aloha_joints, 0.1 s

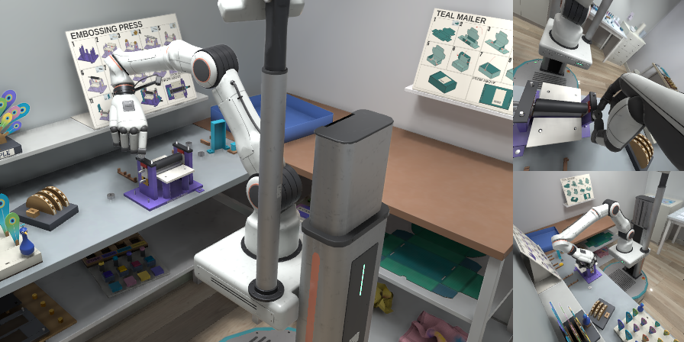R joints -3 30 77 -30 133 162, 548 78 137, 0 1 -100, -87 48 0, 9, tips 19 45 154, 25 86 157, 10 64 89, -14 61 80, -31 60 72. Torso joints 401. Base. Camera -752 971 889, 60 -66 -46, -73 -68 2
[-0.049, 0.523, 1.337, -0.516, 2.323, 2.834, 0.06, 0.019, 0.045, 0.154, 0.025, 0.086, 0.157, 0.010, 0.064, 0.089, -0.014, 0.061, 0.080, -0.031, 0.060, 0.072, 0.401, 0.000, 0.000, 0.000]

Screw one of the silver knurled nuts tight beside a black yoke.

[-0.048, 0.524, 1.337, -0.514, 2.322, 2.838, 0.09, 0.020, 0.043, 0.154, 0.025, 0.087, 0.157, 0.010, 0.063, 0.090, -0.015, 0.061, 0.079, -0.030, 0.059, 0.073, 0.401, 0.000, 0.000, 0.000]
